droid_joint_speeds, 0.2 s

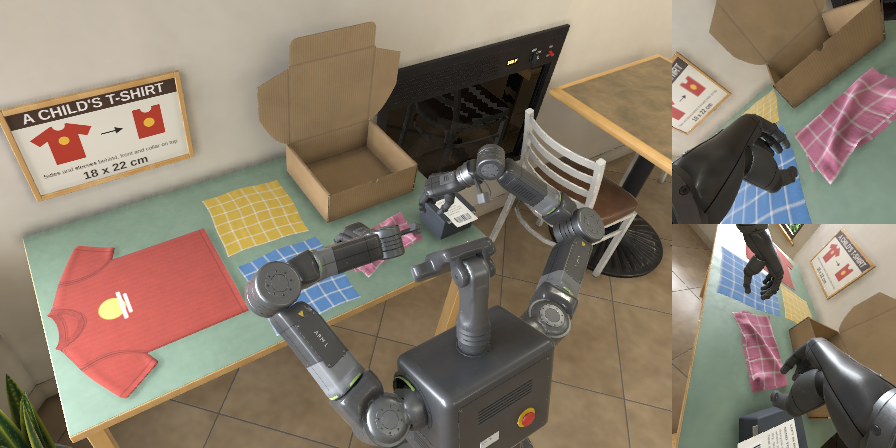R joints 118 63 -67 105 103 -78 -12, 537 -245 132, 13 -3 -99, 57 82 5, 16, tips 15 25 124, 15 69 125, 6 43 74, -10 41 66, -21 39 60. L joints 139 20 -99 113 70 -83 95, 539 -2 84, 16 0 -99, -99 1 -16, 29, tips 15 -25 124, 21 -69 125, 4 -69 125, -12 -69 122, -28 -71 109. Torso joints 90. Base. Camera -236 574 1157, 59 -38 -71, -51 -86 4

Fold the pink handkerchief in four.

[0.22, 0.02, -0.03, -0.03, -0.15, -0.23, 0.69, 0.83, 0.000, 0.000, 0.000, 0.000, 0.005, 0.000, 0.000, 0.000, 0.000, 0.000, 0.000, 0.000, 0.000, 0.000, 0.000, 0.06, 0.08, 0.05, -0.18, 0.33, 0.03, -0.32, 0.69, 0.000, 0.000, 0.000, 0.000, 0.000, 0.000, 0.000, 0.000, 0.000, 0.000, 0.000, 0.000, 0.000, 0.000, 0.000, 0.002, 0.000, 0.000, 0.00]
